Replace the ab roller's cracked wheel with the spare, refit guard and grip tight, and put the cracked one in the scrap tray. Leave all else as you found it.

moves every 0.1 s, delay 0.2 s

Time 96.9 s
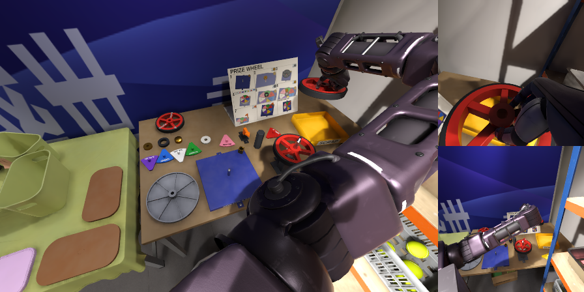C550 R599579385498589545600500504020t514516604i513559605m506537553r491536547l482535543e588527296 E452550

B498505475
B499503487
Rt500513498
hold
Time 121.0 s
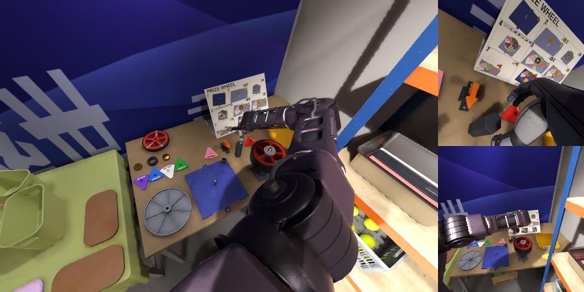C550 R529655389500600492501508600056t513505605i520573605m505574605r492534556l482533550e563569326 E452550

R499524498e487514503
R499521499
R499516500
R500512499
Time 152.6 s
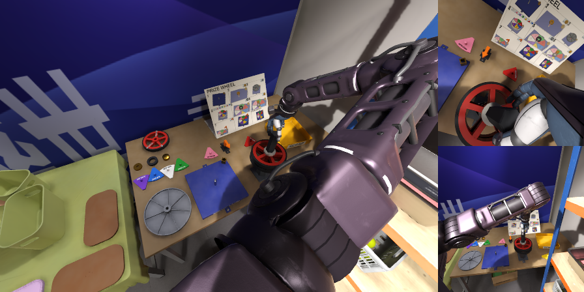C550 R558620361519590462459543581050t512508604i520570606m506570605r491534555l482532550e582532309 E452550

R496499496500441500500
R497499495500441500500
R497500495500442500500
R498500495500441500500
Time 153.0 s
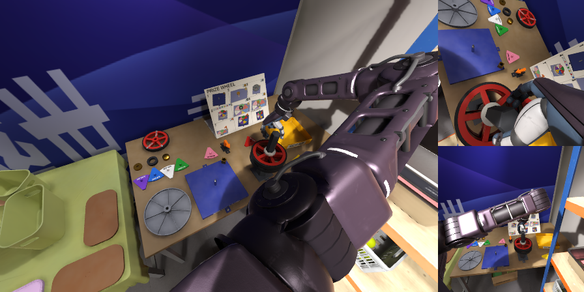C550 R557620360539590483417543535050t512508604i520570606m506570605r491534555l482532550e583537309 E452550

R499500495500441500500
R500500495500442500500
R501500495500442500500
R502499496500443500500t500505500i500496500m500495500
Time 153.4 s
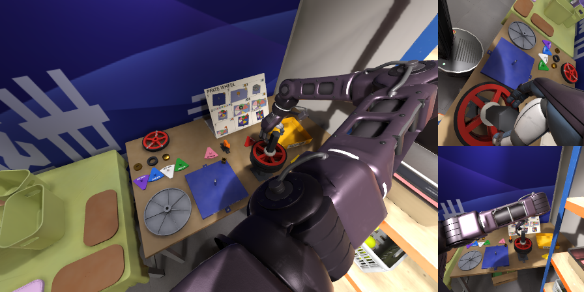C550 R557620359539591517417542463050t512508604i520570606m506570605r491534555l482532550e583540310 E452550

R502499497500447500500
R502499498500454500500t500505500i500496500m500495500
R501500498500466500500t500499500i500495500m500495500
R501500498500476500500i500495500m500494500
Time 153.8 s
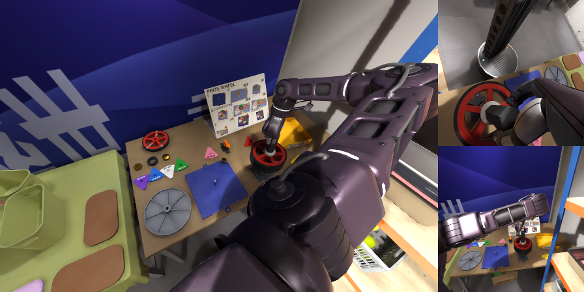C550 R558620359517591539463542418042t512512605i520566606m506566605r491534555l482532550e583541310 E452550

R500500499500488500500i500494500m500495500
Ri500494500m500494500
R499499500500502499500i500494500m500494500
R499499500500504499500i500494500m500500499
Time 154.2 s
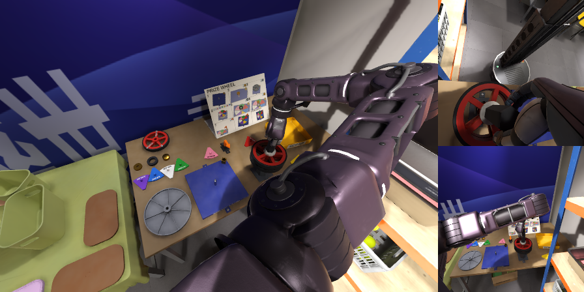C550 R558620359508591541481542411037t512510605i520560606m505560606r491534555l482532550e583541310 E452550

R498499500500508500500t501506500i500498499m500498499
R498500500500514500500t501514498i499495498m500494497r500500498l501501498
R497500500500525500500t502520497i499492497m499490497
R496500501501536500500i499491498r500500498
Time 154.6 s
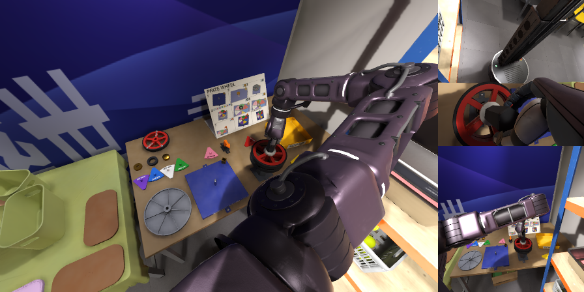C550 R558620359513591540472542414034t512512604i520558605m506559605r491534555l482533550e583541310 E452550

R496499502501548500500i499491498m499490497r500500498l500500498
R496499503501554499500r500500498
R497500504500558499500r500500498l500500498
R498500504500558499500r500500498l501500498
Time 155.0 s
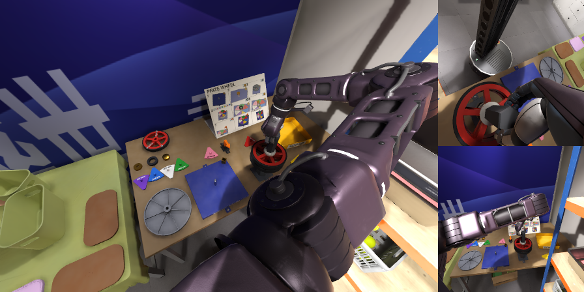C550 R557620359534591525428542445033t512513604i520558605m505559605r492534552l482533547e583541310 E452550

R499500504501558500500
R500500503501558499500r500500498l500501498
R500500503500559499500
R501500503500558499500r500501498l500500498e500493498
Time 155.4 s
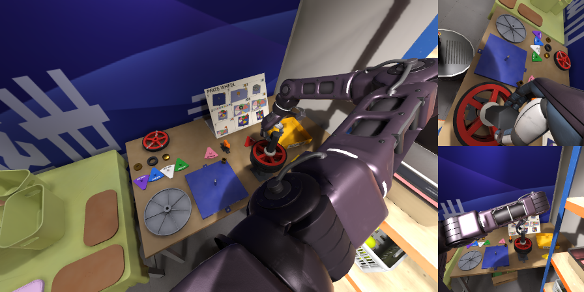C550 R557620360541591493410542515033t512513604i520558605m505559605r492534550l482533545e583538309 E452550

R502500502500559499500
R502500501500558499500l500501499
R502500500500558499500
R503500500499558499500r500501499
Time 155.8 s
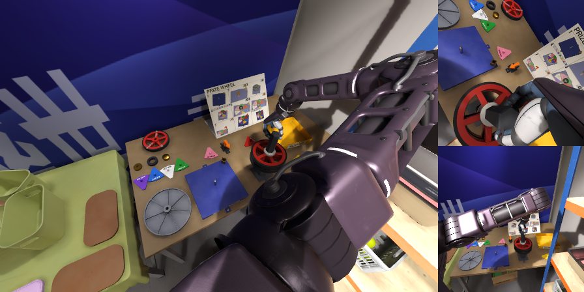C550 R558620361523591465448542575033t512513604i520558605m505559605r492535548l482534543e583534308 E452550

R503500499499559499500
R503500498499558499500
R502500497499558499500
R502500496499559500500
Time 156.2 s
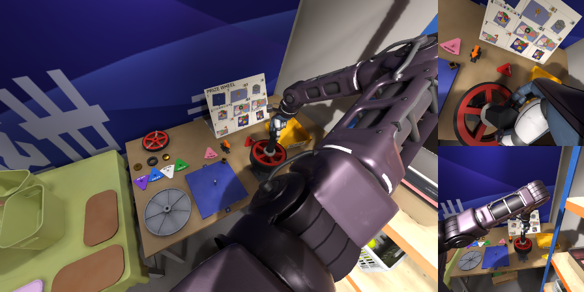C550 R558620361491591459518542589033t512513604i520558605m505559605r492536547l482535543e580529309 E452550

R501500495499558500500
R501500495499558500500
R500500495499559500500
R499500495499559500500
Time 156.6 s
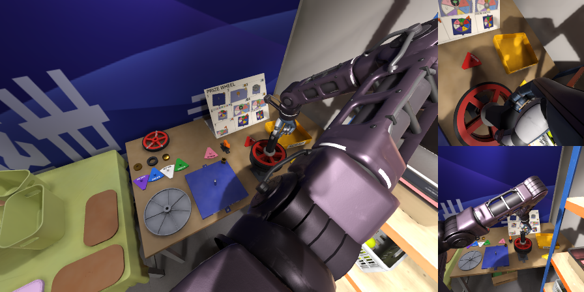C550 R559620361464591479577542548033t512513604i520558605m505559605r492536547l482535543e577526311 E452550

R498500494499559501500
R497500494499557501500
R496500495499552501500
R496500496500545501500
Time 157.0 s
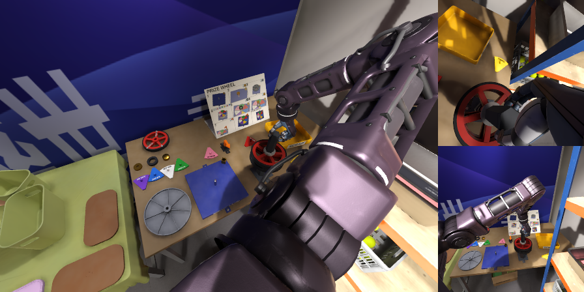C550 R559620360460591511588542478033t512513604i520558605m505559605r492536547l482535543e576526313 E452550

R496500497500535501500
R497500498500525501500
R498500499500513501500
R498500500500505501500
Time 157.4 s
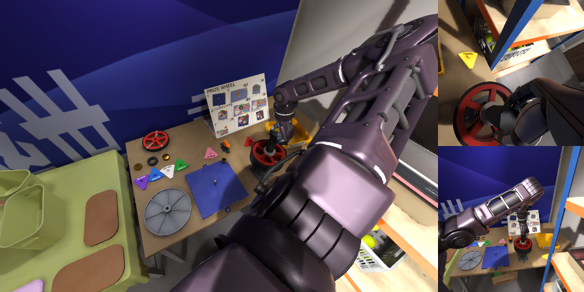C550 R559620359470591529566542437033t512513604i520558605m505559605r492536547l482535543e575527314 E452550

hold
hold
R499499500501499501500t501512498i499493498m500492498
R499499500501498500500t500504499i500498499m500497499
R499500500501497500500t500499500i500501500m500501500
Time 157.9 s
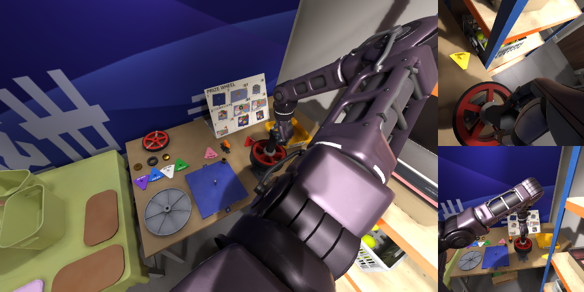C550 R559620359471591530563542434033t512513604i520558605m505559605r492536547l482535543e575528314 E452550

R498500500501496500500t500497500i500503500m500503500
R499499500500493501500t500495500i500505500m500505500
R500499500500487501500t500492500i500513500m500511500r500500501l500499501
R501500501500475500500t500495500i500511500m500509500r500498505l500498504
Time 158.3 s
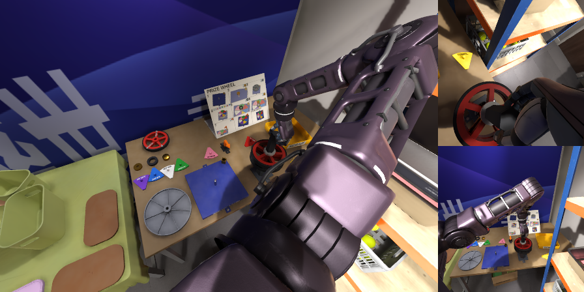C550 R559620359469591529567542438039t512510604i520561605m505562605r492536547l482535543e575527314 E452550

R500500502500463500500t500500501i500506500m500505500r500499504l500499503
R500500503500453500500t500503500
R500499504500447500500i500499500r500500502l500500501
R499499504501443500500l500500501
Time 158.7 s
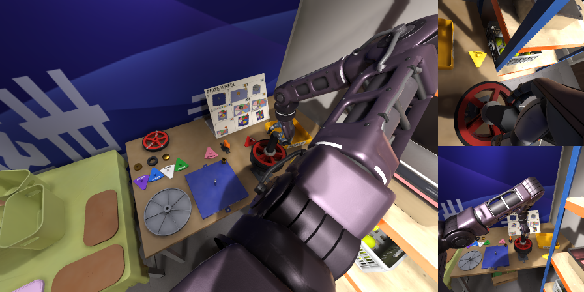C550 R559620360460591515584542467052t512506605i520571605m505570605r492534551l482533546e576527313 E452550

R498499504501442500500l500500501
R497500503500442500500r500500502l501500501
R496500503500442500500r500500503l501499503
R496500502500443500500r500500502l500500501
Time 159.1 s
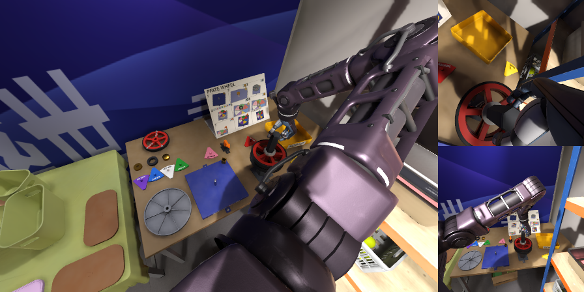C550 R559620360461591483583542537049t512509604i520571605m505570605r492534553l481533547e577526311 E452550

R495499501500443500500l500500501
R495499501500443500500l500500501
R495500500500442500500
R494500499500442500500
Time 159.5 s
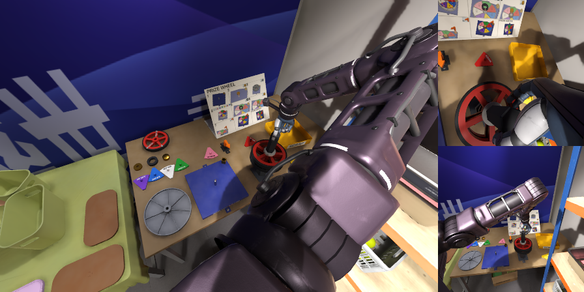C550 R558620361485591460531543585049t512509604i520571605m505570605r492534555l482533549e580529309 E452550

R494500499500442500500
R494499498500442500500
R495499497500442500500
R496500495500442500500
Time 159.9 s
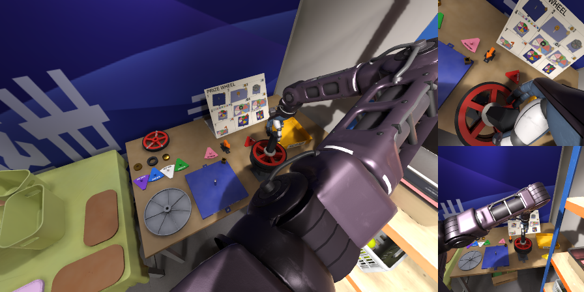C550 R558620361518591462460542581049t512508604i520571605m505570605r492534555l482533550e582534309 E452550

R497500495500441500500
R497499495500442500500
R498499495500442500500
R499500495500441500500
